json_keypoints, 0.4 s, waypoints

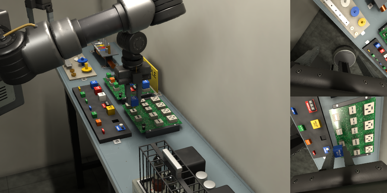R 475 -282 955, 0 0 -100, 86 -51 0, 25. L 565 266 1086, 0 0 -100, 0 -100 0, 110. Base. Camera -451 -1056 1619, 69 54 -48, 61 -79 -2
{"right": {"points": [475.6, -281.8, 1074.8, 456.0, -270.2, 954.9, 494.3, -293.1, 954.7]}, "left": {"points": [564.7, 266.4, 1206.0, 564.7, 201.4, 1086.0, 564.7, 331.4, 1086.0]}, "base": [0.0, 0.0, 0.000]}

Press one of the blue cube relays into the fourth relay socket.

{"right": {"points": [528.6, -363.3, 1073.7, 520.0, -358.4, 953.7, 537.2, -368.7, 953.7]}, "left": {"points": [564.7, 266.6, 1205.8, 564.7, 201.6, 1085.8, 564.7, 331.6, 1085.8]}, "base": [0.2, 0.0, 0.000]}
